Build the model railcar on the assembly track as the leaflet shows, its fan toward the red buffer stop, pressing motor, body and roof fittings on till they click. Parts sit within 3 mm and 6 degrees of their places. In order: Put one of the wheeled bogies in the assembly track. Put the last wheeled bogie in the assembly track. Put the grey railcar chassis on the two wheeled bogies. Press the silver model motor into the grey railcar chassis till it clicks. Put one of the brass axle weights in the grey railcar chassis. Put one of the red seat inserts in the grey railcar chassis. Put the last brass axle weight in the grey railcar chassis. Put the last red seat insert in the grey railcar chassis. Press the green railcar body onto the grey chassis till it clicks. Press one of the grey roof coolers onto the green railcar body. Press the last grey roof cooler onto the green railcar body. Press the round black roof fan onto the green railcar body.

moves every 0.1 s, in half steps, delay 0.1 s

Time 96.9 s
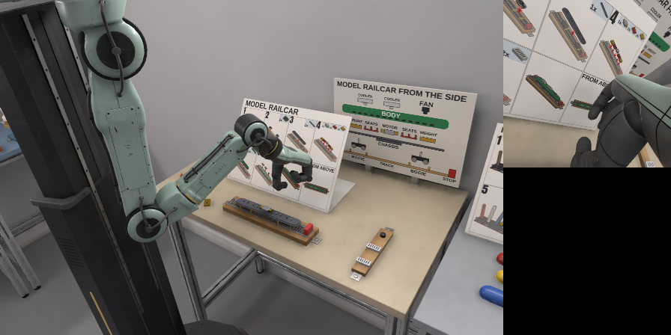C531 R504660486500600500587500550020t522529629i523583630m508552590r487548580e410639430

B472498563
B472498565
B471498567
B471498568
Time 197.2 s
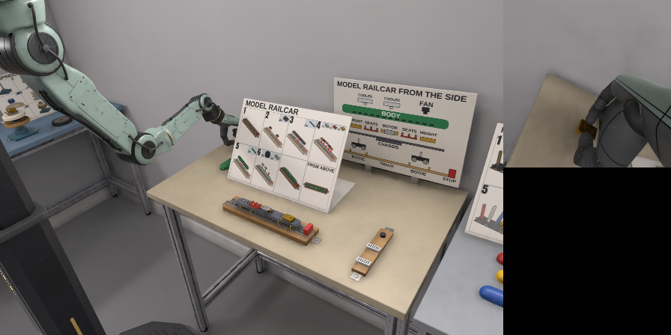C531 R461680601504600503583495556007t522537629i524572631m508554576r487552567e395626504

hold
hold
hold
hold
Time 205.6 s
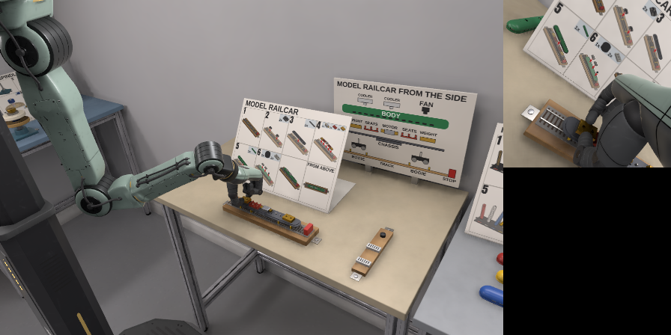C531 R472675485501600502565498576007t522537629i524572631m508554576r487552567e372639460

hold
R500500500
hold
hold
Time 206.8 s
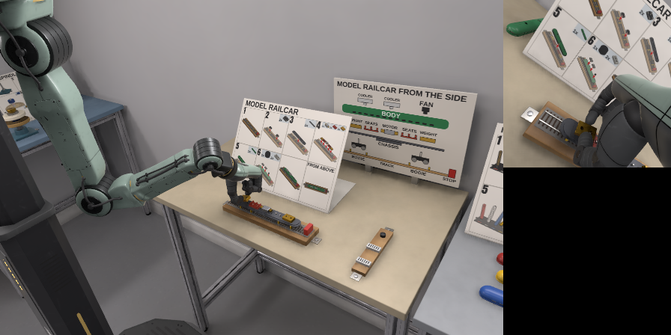C531 R471672485500600502565498576007t522537629i524571631m508554576r487552567e372639460

R502502499518496524500
R503504497521496529500
R502504499520496526500
R502506499512496516500
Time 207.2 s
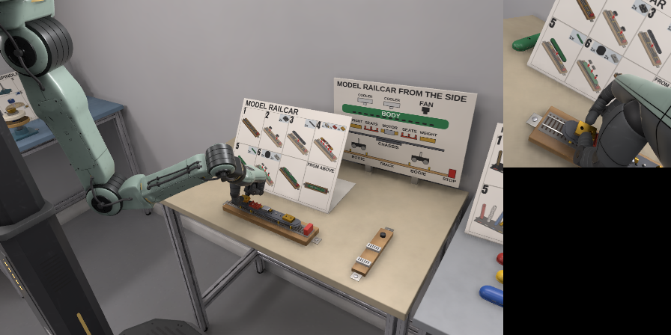C531 R471673486482597515563499578007t522537629i524571631m508554576r487552567e383639459

R500508500
R498508501499500502500
R498508499
R500508500
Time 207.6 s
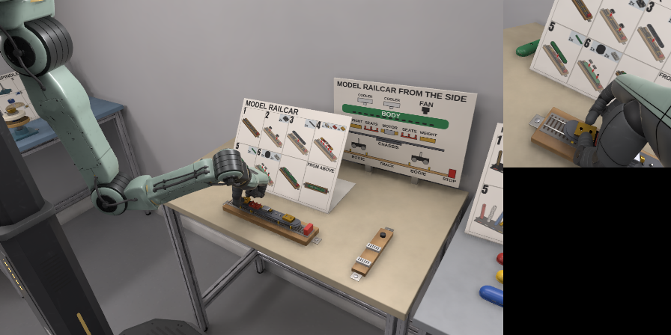C531 R471674486479596517562500578007t522537629i524571631m508554576r487552567e385639459

hold
R498502499
hold
Rt501504499i501496498
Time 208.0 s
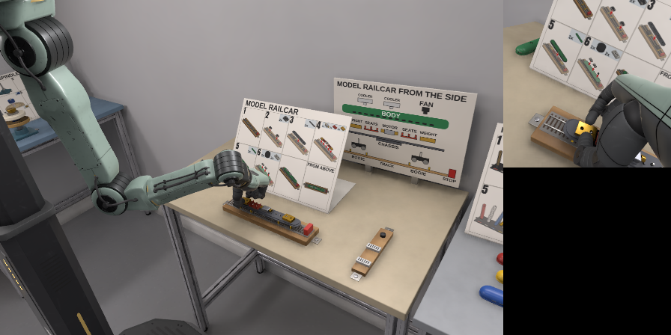C531 R471675486479596517562500578007t522537629i524571631m508554576r487552567e384639459

Rt500501499i500498499
Rt500499500i500501500
hold
Rt500498500i500501500
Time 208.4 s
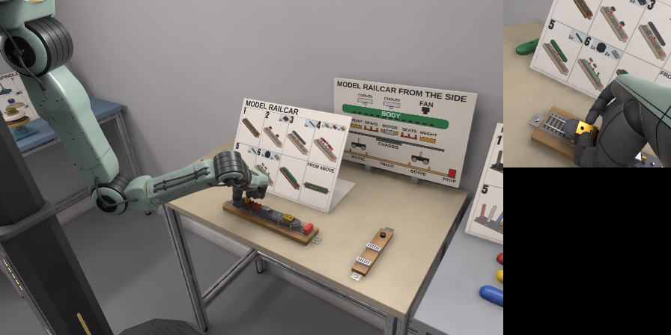C531 R471675486479596517562500578008t522536629i524572631m508554576r487552567e384639459

R500498500t500498500i500501500
Rt500497500i499503500
Ri499506500m500499506r500498505
Rt500499500m500499507r500498506
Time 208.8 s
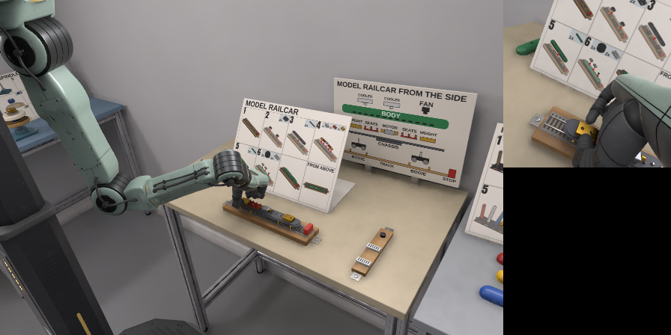C531 R471675486479596517562500578012t522533629i523576631m508554577r487552568e384639459

R500496500t500501500m500500507r500499506
R497480503500502500500t500498500i499504499m500500507r500499507
R492460512499504498500t500495500i499506499m500500506r500499506
R481454538497510495500m500499505r500498505
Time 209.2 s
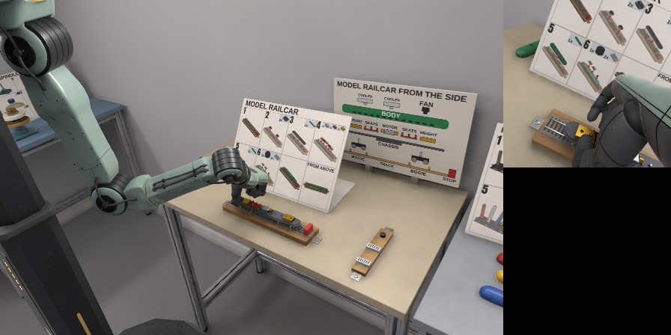C531 R470670487480597517563500577017t522531629i523582630m508553587r487549577e384639459

R467456565495516495500
R457462577493520494500
R456468581492522491500
R460474576494520492500
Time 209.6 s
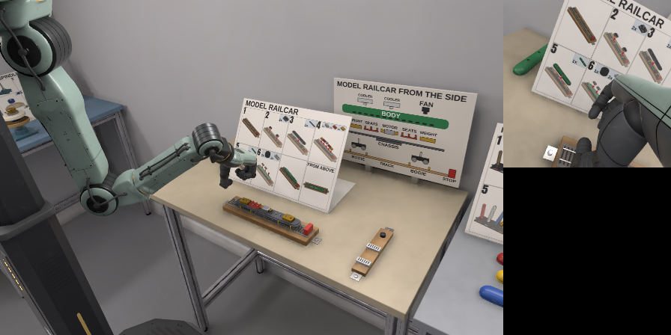C531 R462662502488598513574500567021t522528629i522585630m508552589r487548579e372640460

R463478571495518495500
R464480567495518495500
R467478563495516495500
R468480562495516496500
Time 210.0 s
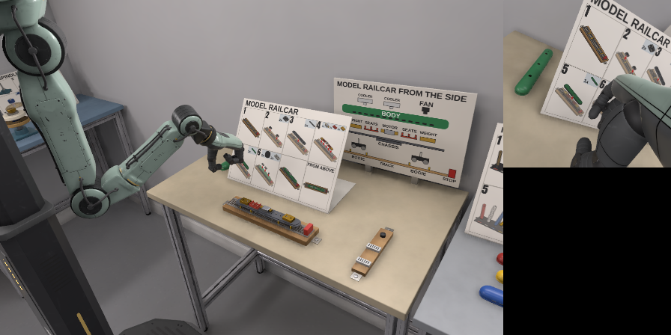C531 R455657517494599510583500556021t522528629i522585630m508552589r487548579e367639458

R468480562493516496500
R467480563493516496500
R467480563495516496500
R467480563494516498500
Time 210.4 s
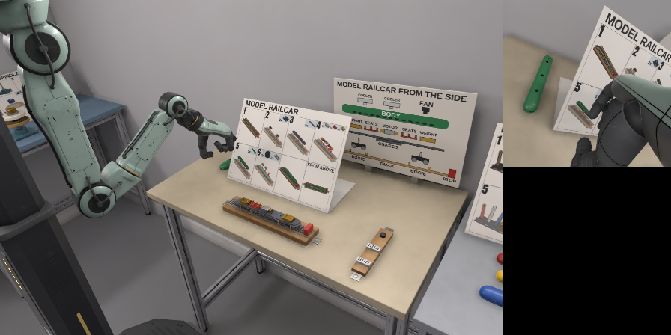C531 R448652531498600505589500545021t522528629i522585630m508552589r487548579e370640460

R468480562492514498500
R473484551494512498500
R481488536496508499500
R490494520498504499500
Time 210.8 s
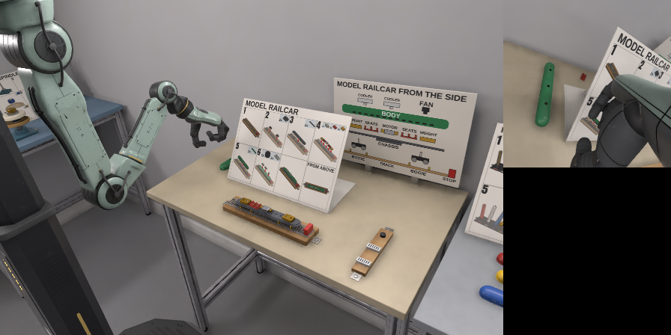C531 R442649542500600500593500536021t522528629i522585630m508552589r487548579e375639467

hold
hold
hold
hold
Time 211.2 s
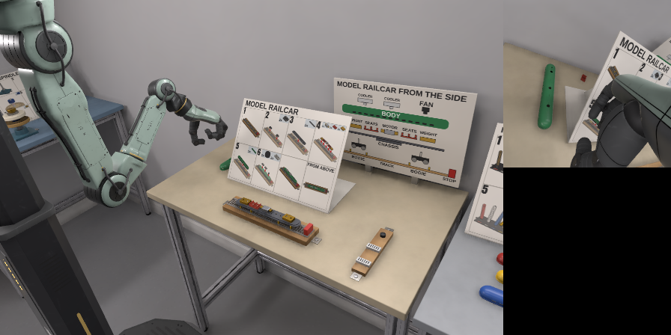C531 R442649543500600500594500535021t522528629i522585630m508552589r487548579e376639468

B500500499
B500500495
B500500490
B500500484
B500500478
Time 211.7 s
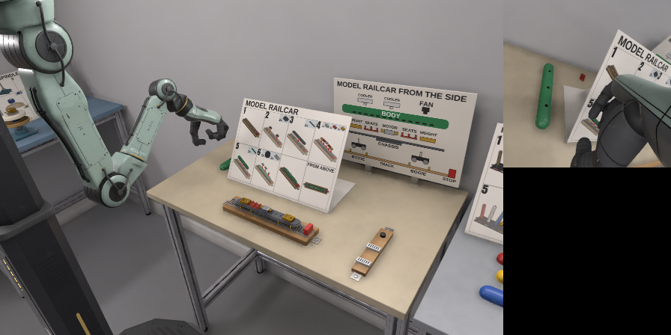C531 R443649541500600500594500534021t522528629i522585630m508552589r487548579e376639467

B500500473
R501498498 B500500468
B500500463
B500500458
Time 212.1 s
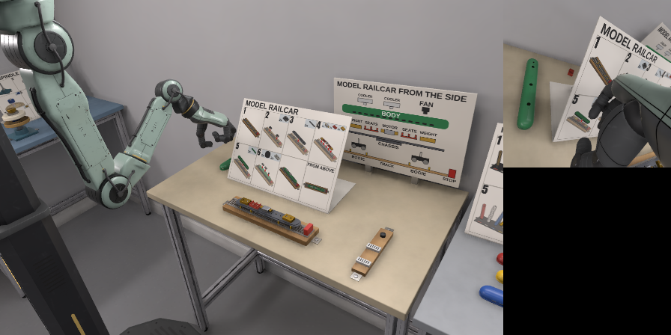C531 R453648531500600500597500524021t522528629i522585630m508552589r487548579e378639465

R502500501 B500500454
B500500450
B500500446
R501500498 B500500443
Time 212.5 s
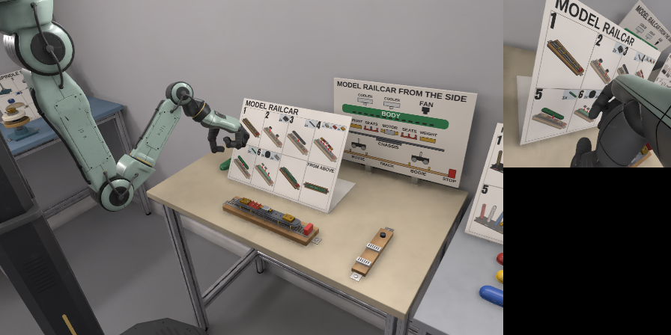C531 R465648516500600500600500509021t522528629i522585630m508552589r487548579e381639462

B500500440
B500500437
B500500435
B500500433
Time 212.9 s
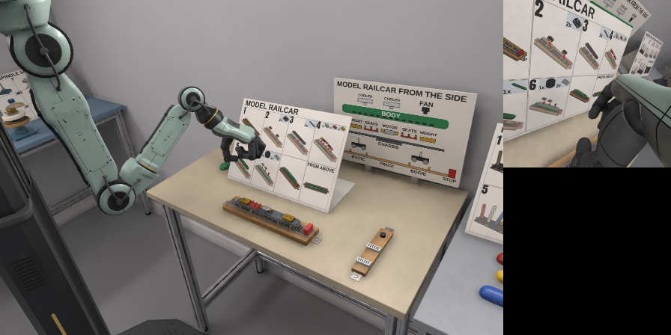C531 R476648497500600500600500492021t522528629i522585630m508552589r487548579e384639457

B500500432
R500500500500502500500 B500500431
B500500431
B500500431
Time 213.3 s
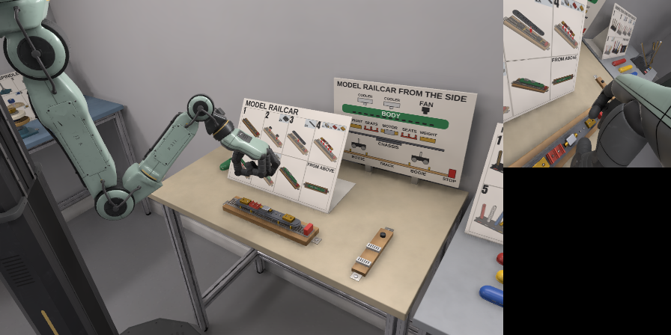C531 R484648471500600500595500470021t522528629i522585630m508552589r487548579e387639451

B500500432
B500500433
B500500434
B500500436
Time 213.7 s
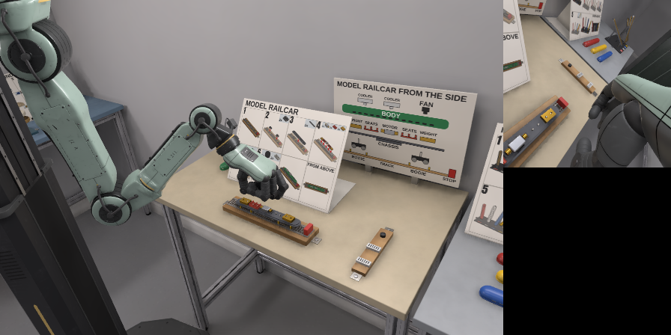C531 R487648441500600500586500449021t522528629i522585630m508552589r487548579e387639445

B500500438
B500500441
B500500444
B500500448
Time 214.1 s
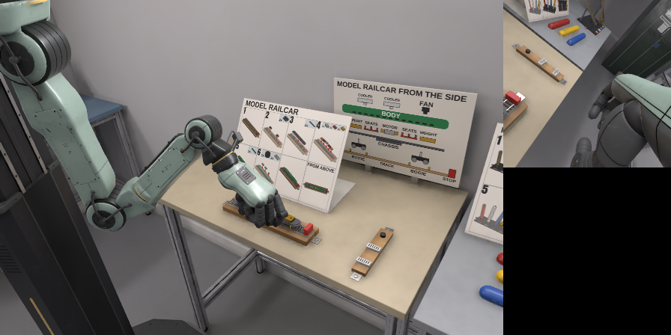C531 R484648417500600500575500434021t522528629i522585630m508552589r487548579e387639440

B500500452
R499500502 B500500456
B500500461
B500500465
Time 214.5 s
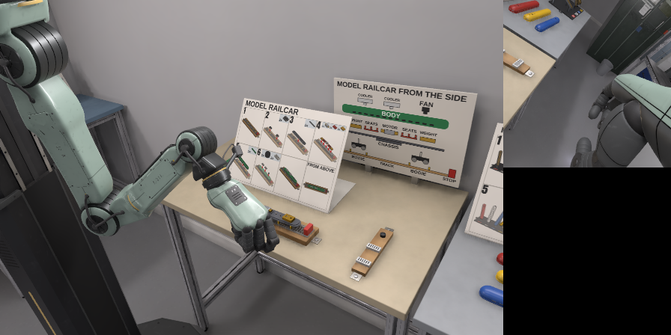C531 R479648402500600500566500425021t522528629i522585630m508552589r487548579e386639436

B500500470
B500500476
B500500481
R499500502500498500500 B500500487
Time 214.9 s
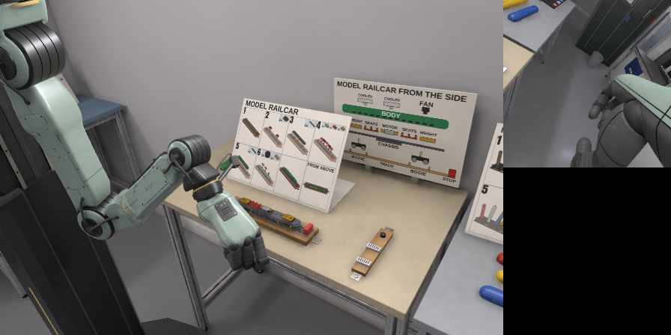C531 R475648392500600500560500420021t522528629i522585630m508552589r487548579e385639434

R501500502 B500500492
hold
hold
hold
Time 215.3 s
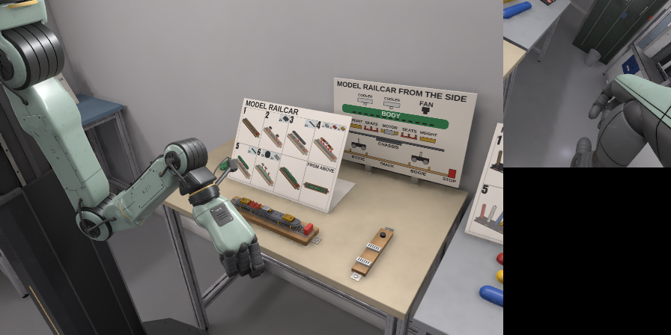C531 R474648390500600500559500419021t522528629i522585630m508552589r487548579e385639434

hold
B496500500
B489500501
B482500502
B476500503
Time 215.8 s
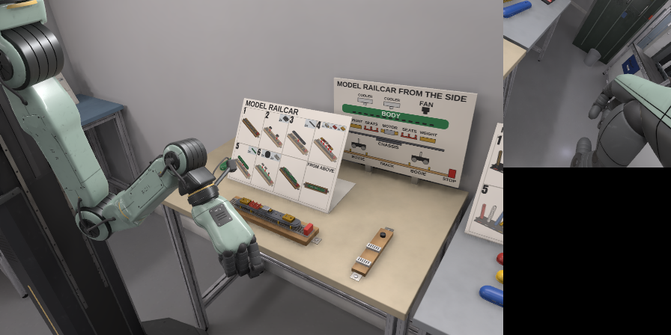C531 R472649391500600500559500419021t522528629i522585630m508552589r487548579e381639435

B470500504
B464500504
B459500505
B454500506
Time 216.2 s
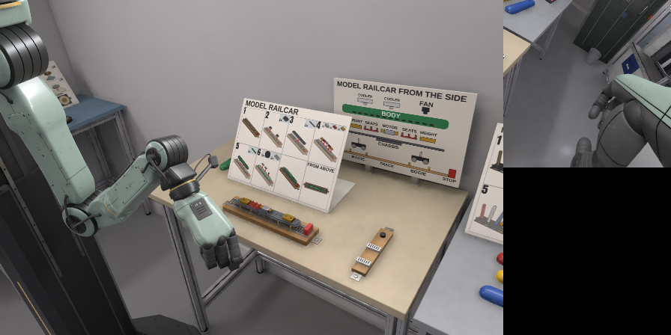C531 R459649398500600500560500420021t522528629i522585630m508552589r487548579e367639442

B450500506
B446500506
B442500507
B439499507
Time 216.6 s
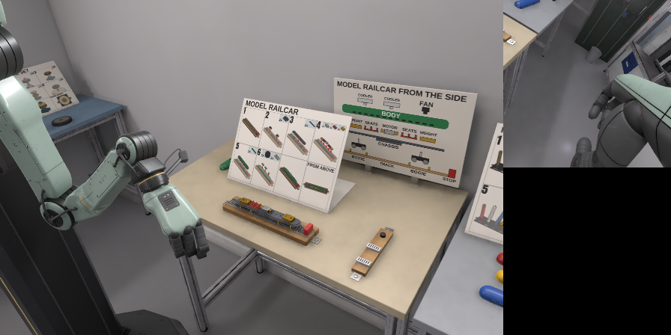C531 R439649409500600500561500421021t522528629i522585630m508552589r487548579e345639452

B438499508
B437499506
B436500506
B436500506
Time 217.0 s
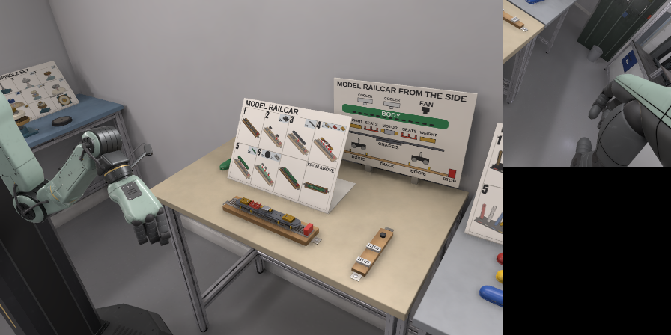C531 R415648422500600500563500422021t522528629i522585630m508552589r487548579e320639463

B437499507
B439499507
B442500505
B445500505
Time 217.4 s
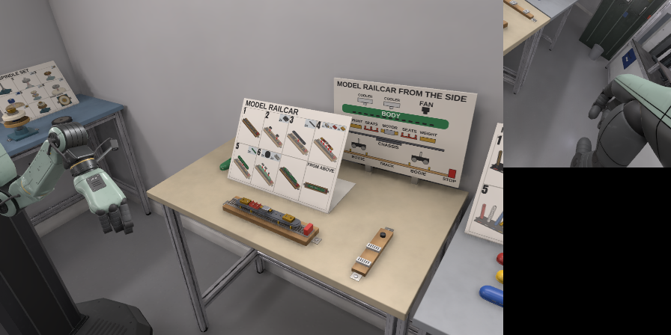C531 R390648434500600500565500424021t522528629i522585630m508552589r487548579e294639473

B448500507
B452500506
B457500505
B462500505
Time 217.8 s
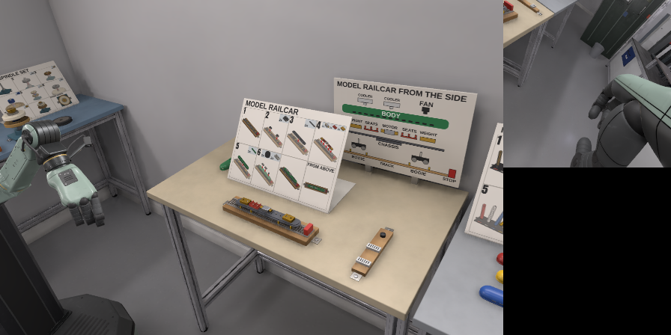C531 R369648444500600500566500425021t522528629i522585630m508552589r487548579e274639480

B468500504
B474500503
B480500502
B487500502
